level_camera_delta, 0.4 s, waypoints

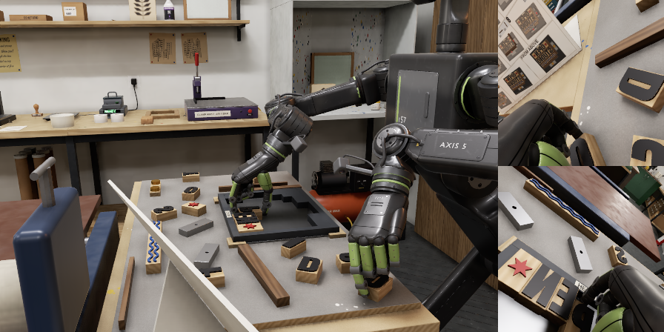R -5 351 917, -3 100 -3, -99 -3 -17, 32, tips 15 14 124, 15 77 125, 6 45 63, -10 43 56, -22 42 51. L 193 353 609, 13 98 -12, 66 0 75, 32, tips 15 -14 124, 15 -79 126, 6 -43 74, -10 -40 66, -21 -39 59. Base. Camera 386, 0 26 97, 100 2 0

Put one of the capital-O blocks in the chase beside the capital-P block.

R501495500498500513504t500498500i500503500m500500503r500500501l501499500 L500501500500500500482t501487498i502515498m500500497r500500498l500500498 B500500500
